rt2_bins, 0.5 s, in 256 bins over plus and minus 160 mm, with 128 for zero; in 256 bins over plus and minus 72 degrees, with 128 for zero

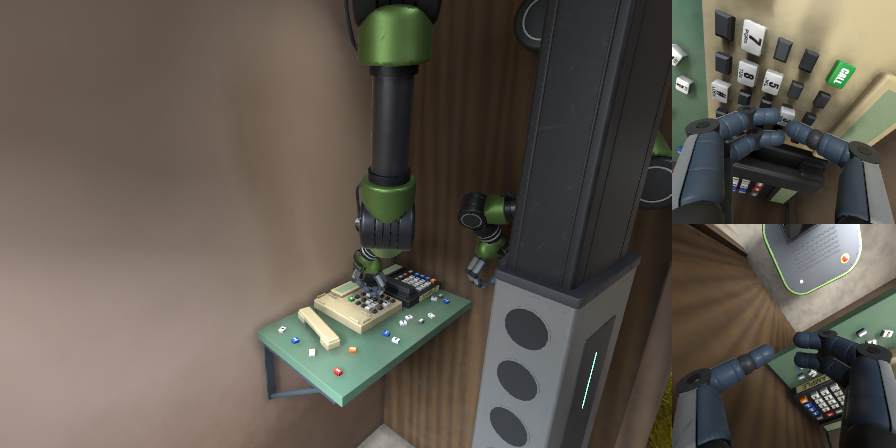R 153 -255 928, 0 0 -100, 36 93 0, 18, tips 0 -18 130, 12 17 131, -12 17 130. L 427 -65 845, 1 -17 -99, 93 37 -5, 2, tips 0 11 129, 12 -12 131, -12 -5 129. Base. Camera -318 615 1392, 77 -56 -30, -59 -81 0

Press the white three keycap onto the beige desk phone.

0 128 128 128 128 128 128 218 128 128 128 128 128 128 128 128 128 119 126 135 123 140 126 231 128 135 130 128 121 130 128 122 129 128 128 128
